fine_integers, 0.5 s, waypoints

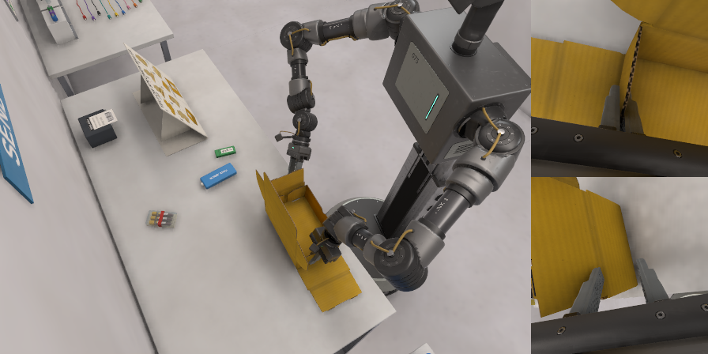R 469 -55 83, 38 66 -65, 12 -73 -67, 45. L 489 251 25, 41 8 -91, 17 -99 -1, 2. Base. Camera 765 678 1289, -14 -53 -84, -97 25 0
46854,-5500,8329,-23318,389,-5260,4455,48946,25109,2497,-30142,-2503,-6523,241,0,0,0

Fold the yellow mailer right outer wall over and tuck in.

51104,-547,10368,-23578,-3123,-2651,4474,49013,25311,1881,-29812,-2294,-6549,0,0,-1,0
